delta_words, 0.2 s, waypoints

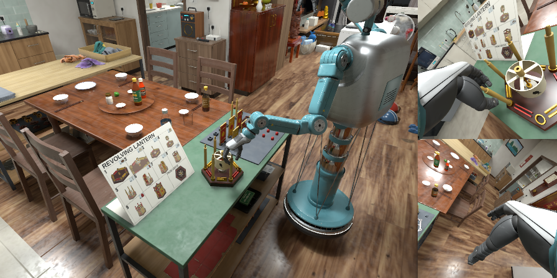R 586 236 1747, 0 100 0, -62 0 78, 96, tips 15 -12 123, 21 106 124, 4 106 125. L 107 765 978, -4 100 -1, 92 4 40, 32, tips 15 -23 125, 22 -71 125, 4 -71 126. Base. Camera 927, 0 55 83, 100 0 0

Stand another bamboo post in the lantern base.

L right 0 open 1t500500499i500500500m500500500 B500500500
